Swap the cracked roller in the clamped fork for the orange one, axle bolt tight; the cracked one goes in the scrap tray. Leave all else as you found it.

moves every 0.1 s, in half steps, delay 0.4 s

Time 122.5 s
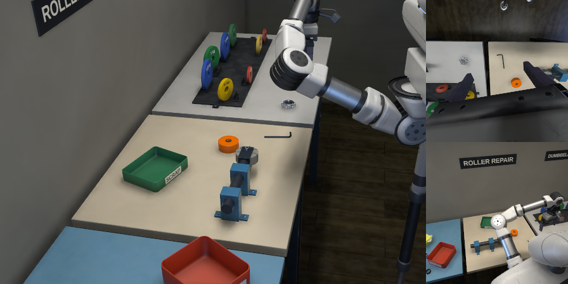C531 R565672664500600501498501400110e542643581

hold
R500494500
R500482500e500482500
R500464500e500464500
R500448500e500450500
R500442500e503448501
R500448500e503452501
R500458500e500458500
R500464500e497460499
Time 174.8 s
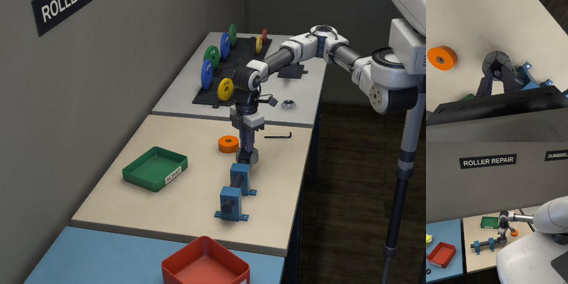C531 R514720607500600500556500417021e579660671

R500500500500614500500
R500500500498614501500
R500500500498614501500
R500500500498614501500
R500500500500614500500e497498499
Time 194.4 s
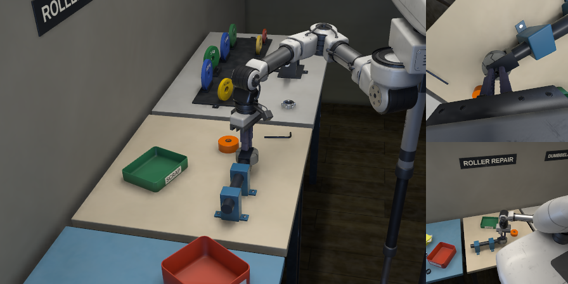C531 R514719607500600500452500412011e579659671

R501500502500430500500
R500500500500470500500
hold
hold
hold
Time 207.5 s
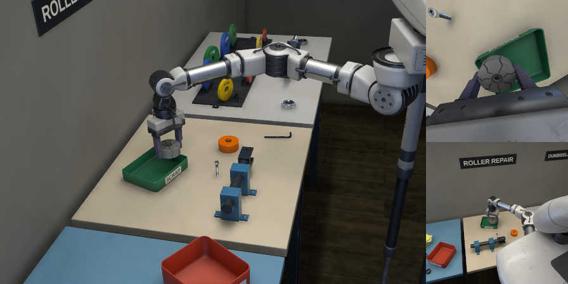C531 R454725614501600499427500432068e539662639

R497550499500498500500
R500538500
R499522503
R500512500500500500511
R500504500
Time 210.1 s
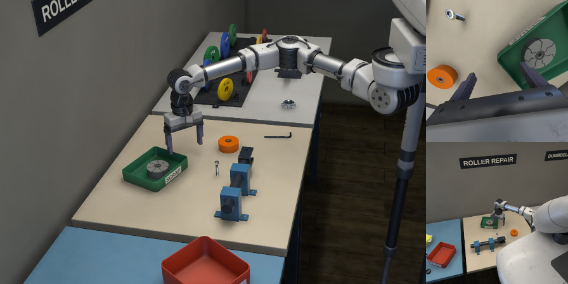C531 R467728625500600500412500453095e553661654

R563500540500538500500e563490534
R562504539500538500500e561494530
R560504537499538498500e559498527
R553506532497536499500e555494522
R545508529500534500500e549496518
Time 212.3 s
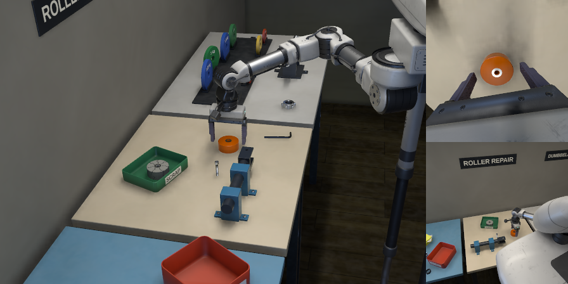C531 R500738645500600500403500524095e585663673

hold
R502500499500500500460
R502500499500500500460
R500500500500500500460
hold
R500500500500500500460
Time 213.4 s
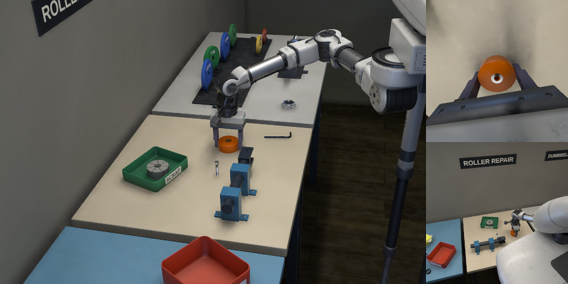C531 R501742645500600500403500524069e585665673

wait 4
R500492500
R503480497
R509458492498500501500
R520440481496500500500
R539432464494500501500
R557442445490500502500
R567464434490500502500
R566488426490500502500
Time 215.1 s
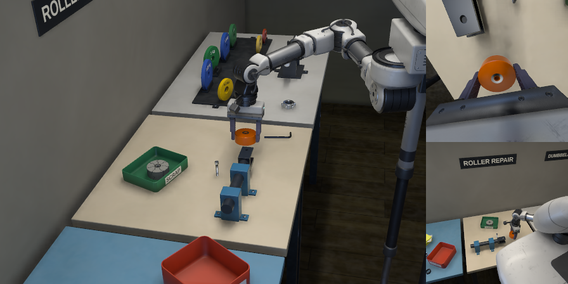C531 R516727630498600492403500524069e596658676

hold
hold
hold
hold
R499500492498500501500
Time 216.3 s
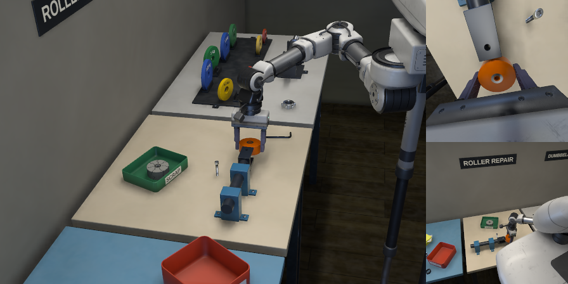C531 R517729620498600490403500524069e594659675

R499504498
hold
R501500497504502500500
R500498496510502498500
R499496492514500496500
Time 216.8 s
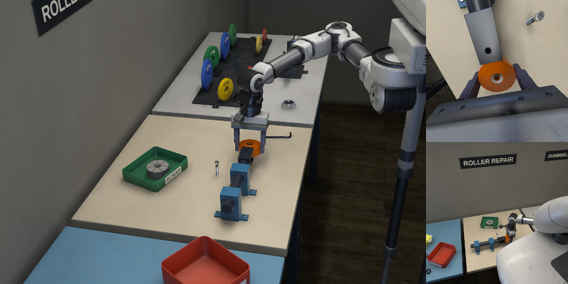C531 R517730619498599490403500524069e593660675

R496496491512500497500
R498496494508500499500
R499498498
hold
hold
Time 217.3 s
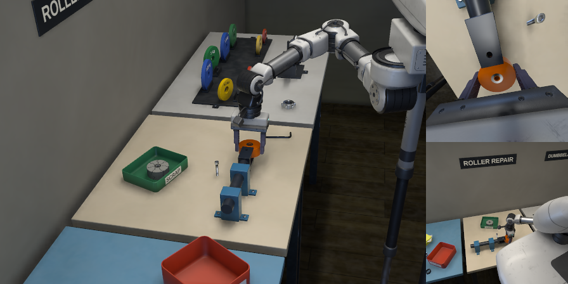C531 R517730618499600497403500525069e590657674

R498498494502500499500
R497496488504500498500
R496498480
R493498475
R492498471
R492498471
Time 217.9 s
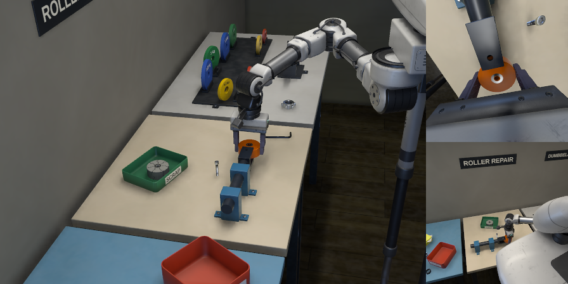C531 R517729617499600499403500525069e587656673

R493498475
R495498478
R496498485
R497500488
R499500492
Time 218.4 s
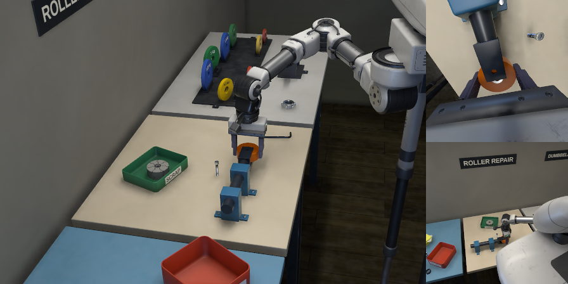C531 R515729611500600501403500525069e581655671

Re498510501
R499498498
hold
hold
hold
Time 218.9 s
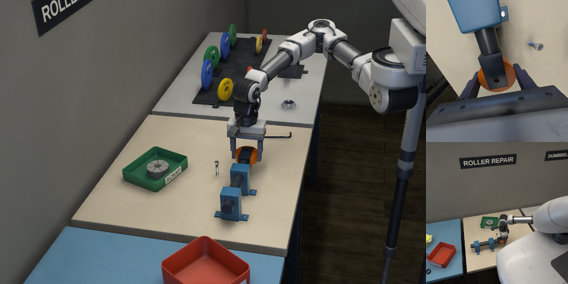C531 R514729607500600501403500525069e578655670

hold
R500500500500500500521
hold
hold
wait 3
R500494500
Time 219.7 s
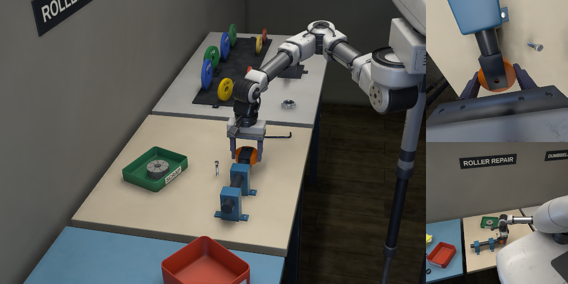C531 R514729607500600501403500525069e577656670

R500482500
R500466500498498501500
R496450500498494501500
R487446499500488500460
R475456498500480500460
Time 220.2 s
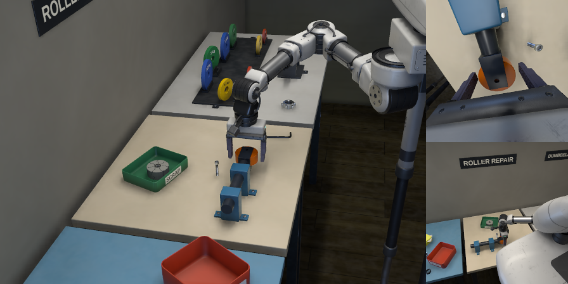C531 R514728607500600501403500525090e577656670

R466474497499470498460
R458488498499464498500
R455496497500460500460
R453500496501460502462
R455502497501460502500
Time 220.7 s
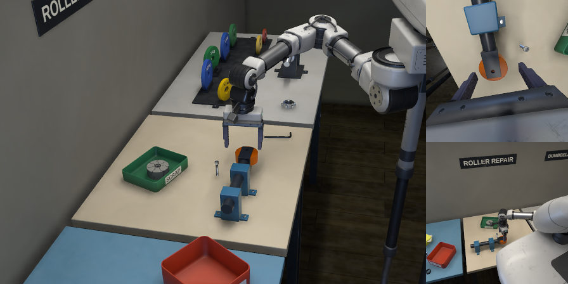C531 R511717607500600500401500515090e577651669

R457502497500462500500
R462504499500462500500
R466506497500460500500
R473510498501460502500
R478514499501460502500
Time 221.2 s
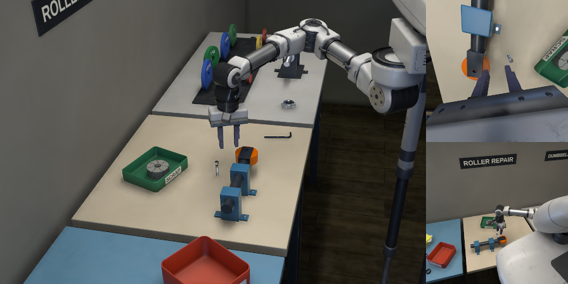C531 R499717606500600500402500481032e569653665

R485518500501460502500
R488520498500460500500
R491520499500462500500
R494522501500464500500
R498520501500470500500
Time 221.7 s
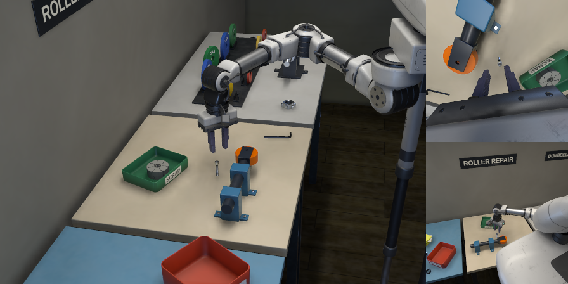C531 R493719606500600499412500452032e564655662

R500516500500478500500
R499508498501486502500
hold
hold
hold
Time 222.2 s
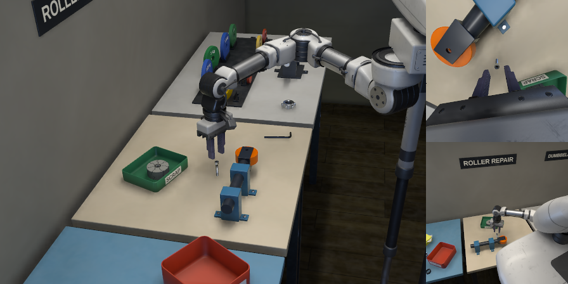C531 R491724605500600499433500425032e562659662

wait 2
R501504502
R501510502
R500518500
R500522500
R500524500
R501522502
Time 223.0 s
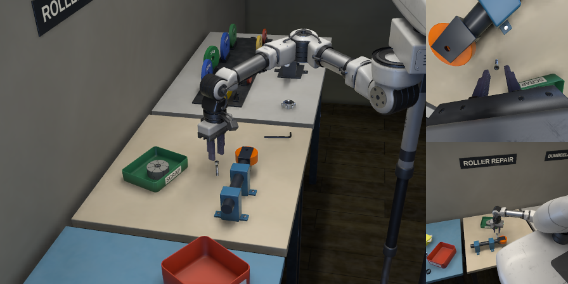C531 R491725605499600499437499423032e562659662

R500516500
R500510500
hold
R500502500
R498500501500500500468
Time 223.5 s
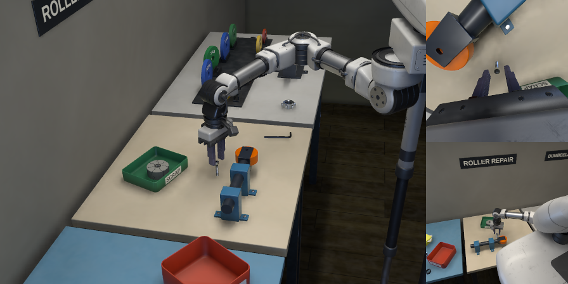C531 R491730605500600500436499423032e562662662

hold
R500500500
hold
hold
hold
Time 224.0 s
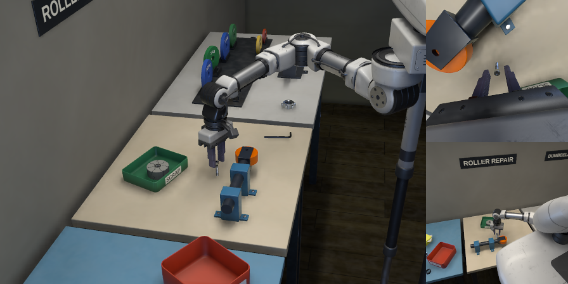C531 R491732605499600499436499423032e562663662

hold
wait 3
R500492500
R500484500502498499500
R500468500502492499500
R500454500500486500500
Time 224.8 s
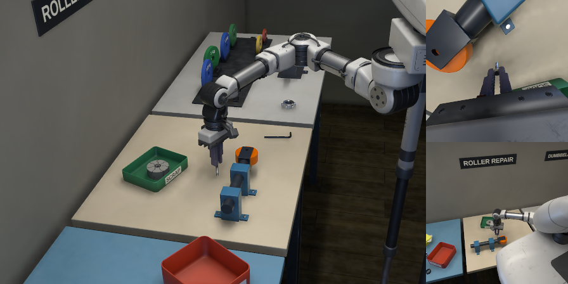C531 R491732605500600499436499423011e562663662

R500444500499476498500
R500440500499468498500
R501440497500464500500
R502442499500464500500
R507446501500462500500
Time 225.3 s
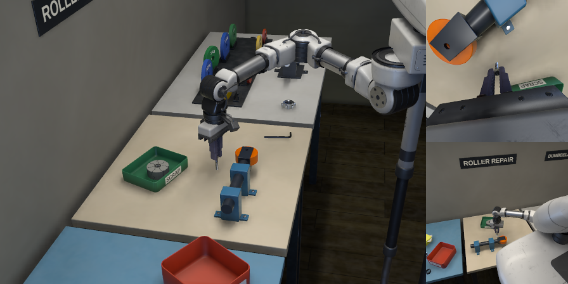C531 R491724606500600500442500419011e562660662

R512452502500462500500
R520462502500462500500
R531472502500462500500
R542484502500462500500
R550492505500462500500
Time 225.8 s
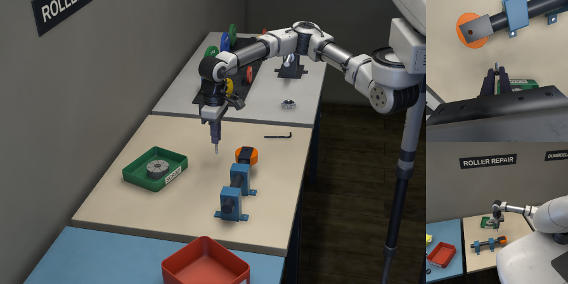C531 R491711605500600499467499406011e563653661

R556496504499462498500
R556498504499462498500
R555502502499462498500
R549506503499462498500
R538508503499464498500
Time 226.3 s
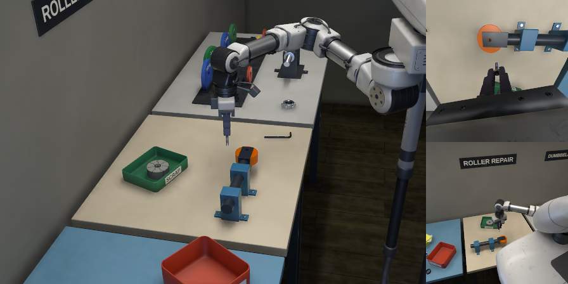C531 R501705606500600499503499400011e569651665

R525510502500468500500
R513510501500474500500
R507510501500482500500
hold
hold
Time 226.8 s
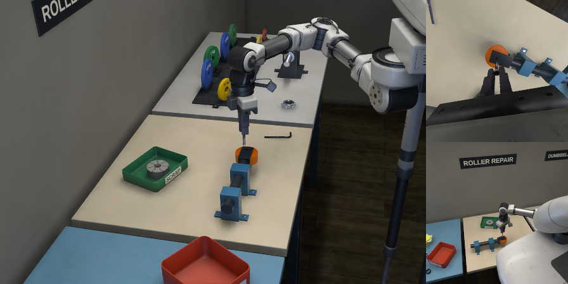C531 R512705607501600498532498405011e578654669

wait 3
R500504500
R502508499
R502510499
R500508500
R500506500
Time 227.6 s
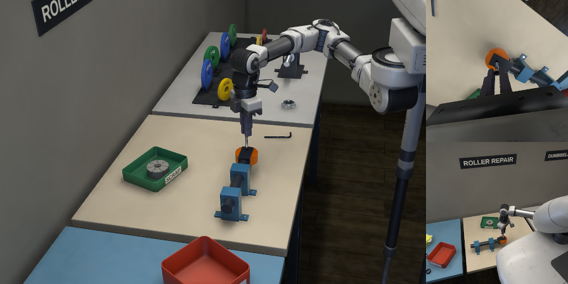C531 R514707607501600498544498410011e579655670

R500506500
R500508500
R500508500
R500508500
R500506500
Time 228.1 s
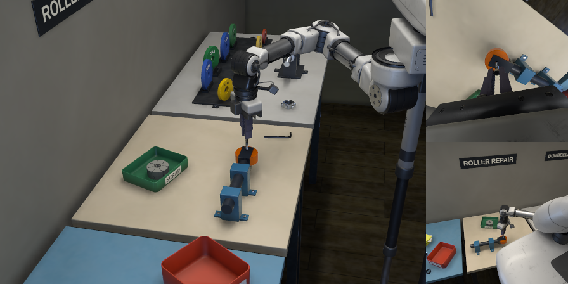C531 R514709607501600498544498410011e579656670

hold
hold
hold
R500506500
R500510500
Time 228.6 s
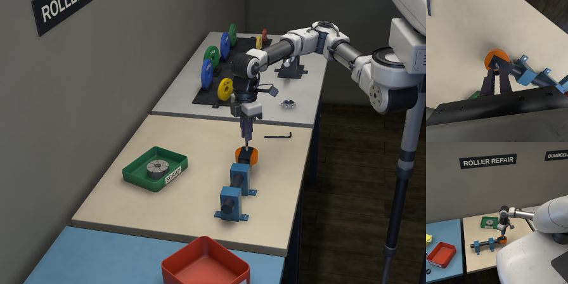C531 R514711607501600498544498410011e579657671

R500516500
R500518500
R500520500
R500520500
R500520500
R500516500
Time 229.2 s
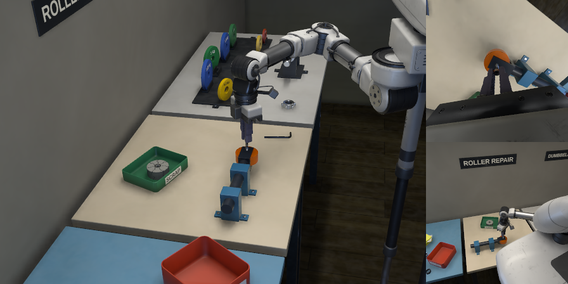C531 R514713607501600498544498410011e579658671

R500514500
R500510500
R500508500e497514499
R500506500e497512499
Re500506500
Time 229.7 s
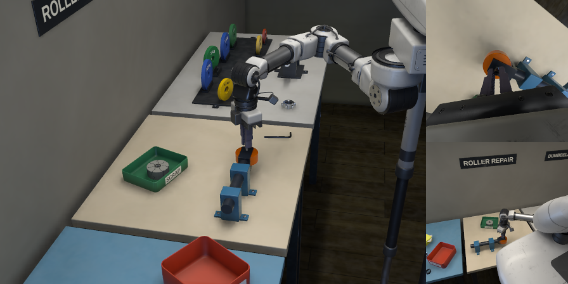C531 R514718607501600498544498410011e579660671

hold
hold
hold
R500502500500544500500
R500502500500588500500
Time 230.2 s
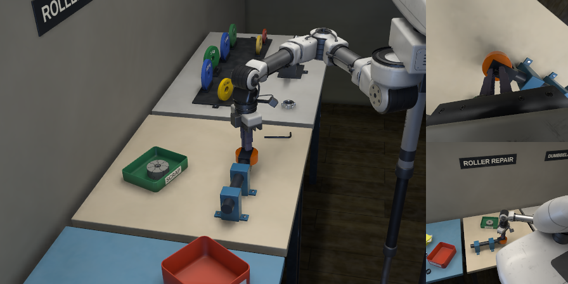C531 R514720607501600498544498410011e579662671

R500502500500614500500
R500502500500616500500
R500502500498616501500
R500502500498616501500
R500502500498616501500
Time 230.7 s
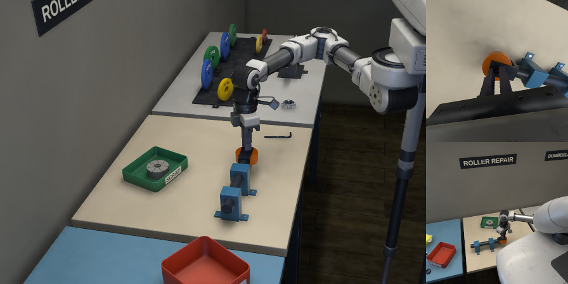C531 R514720607501600498518498402011e579662671

R500502500498616501500e503498501
R500502500498616501500
R500502500498616501500
R499502498498616501500
R499502498498616501500
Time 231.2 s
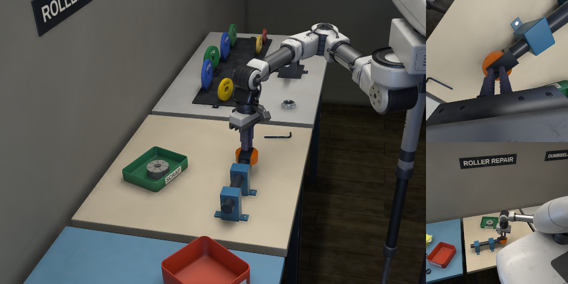C531 R514720607499600499434499425011e580658671

R501502497498616501500
R501502497499616503500
R499502498498616501500
R499502498498616501500
R499502498498616501500e497492497
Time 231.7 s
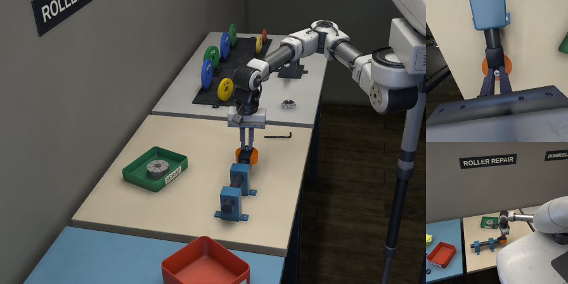C531 R514720607499600500403499524011e579656670

R499502498498616501500
R499502498498618501500
R499502498498618501500
R499502498496616502500
R499502498496616502500
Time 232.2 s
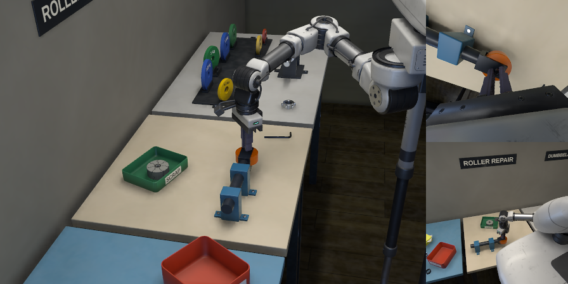C531 R514720607499600502468498595011e579652670

R499502498496616502500
R499502498498616501500e502492499
R499502498498616501500
R499502498496616502500
R499502498497616503500
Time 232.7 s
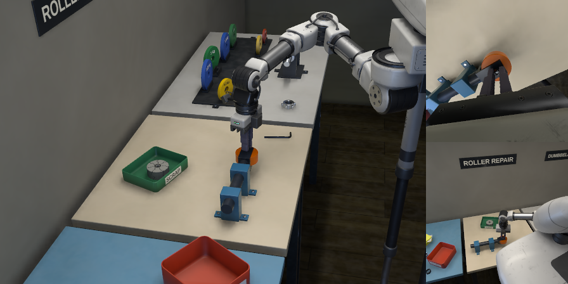C531 R514720607501600501562499578011e578649669

R499502498499610503510
R499502498498572501500
R499502498498530501500
hold
R499502498500500500500
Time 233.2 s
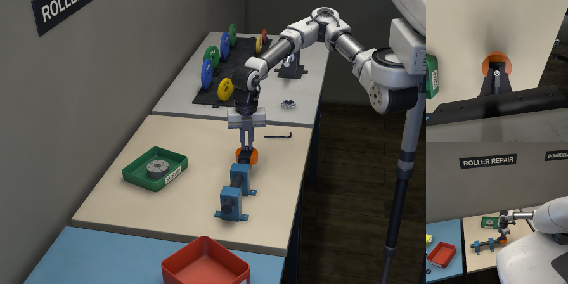C531 R514720607501600500599499490011e579645668

R500500500
hold
hold
R500500500500454500500
R500500500500408500500
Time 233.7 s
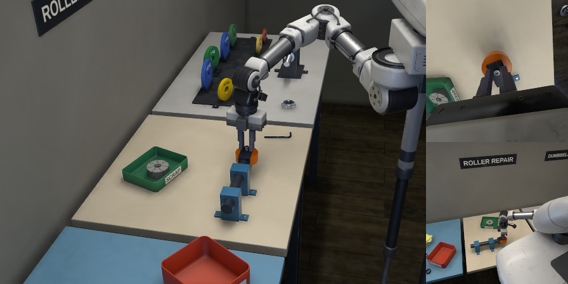C531 R514720607500600500591500459021e579643668

R500500500500382500500
R500500500503382501500e501524508
R500500500503382501500
R500500500502382499500
R500500500500380500500
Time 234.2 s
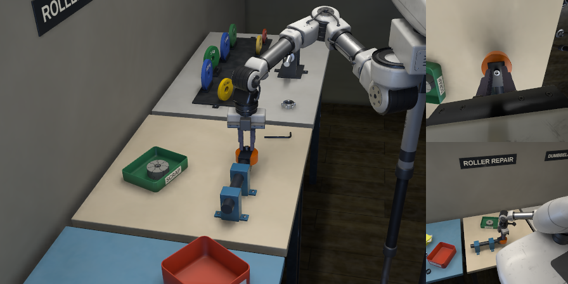C531 R514720607500600500600500497021e579644668

R500500500500380500500
R500500500500382500500
R500500500502382499500
R500500500502380499500e496520502
R500498500500380500500
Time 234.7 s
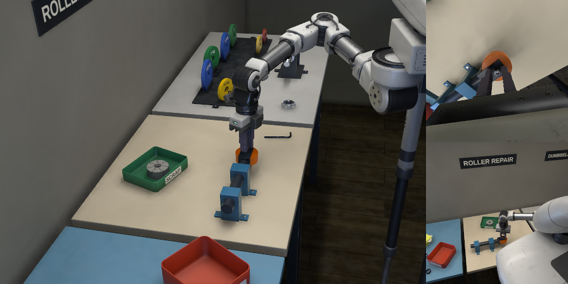C531 R514720607500600500555500584021e579649669

R500498500500382500500
R501500502500382500500
R500500500502380499500
R500500500500380500500
R500500500500382500500
